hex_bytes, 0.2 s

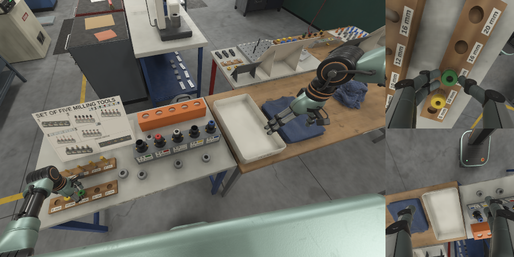R 336 454 326, 0 100 0, -99 0 -16, 126, tips 0 -75 146, 12 74 147, -12 74 147. L -551 826 192, 0 100 0, 61 0 -79, 32, tips 0 24 145, 12 -25 146, -12 -25 146. Base. Camera 875, 0 82 57, 100 0 0

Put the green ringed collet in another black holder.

80080080080080080000080080080080080080080080080080380A81C800800800C88800830801800827800800828800800800800
